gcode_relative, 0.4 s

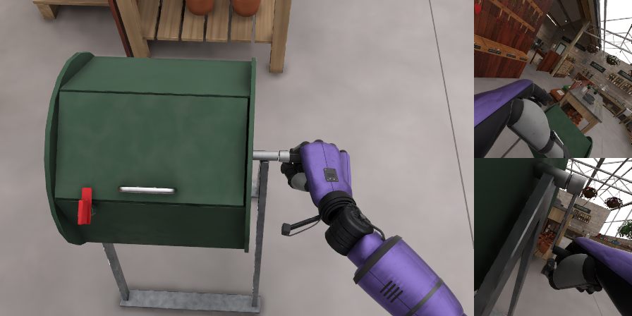R 719 -609 513, 47 -10 -88, 65 -64 42, 0, tips 61 114 179, 36 74 111, 9 70 112, -17 66 103, -38 66 95. L 639 22 1190, 19 -91 -38, -97 -22 4, 168, tips 26 18 216, 37 -182 218, 7 -183 219, -22 -184 213, -49 -181 180. Camera 387 -99 1746, 34 -30 -89, -67 -74 -1

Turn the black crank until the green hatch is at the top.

T1 G91 G1 X-33.4 Y33.0 Z-10.8 A1.4 B1.1 C-0.2 S0.0
T1 M100 (index) -0.9 -0.6 0.5
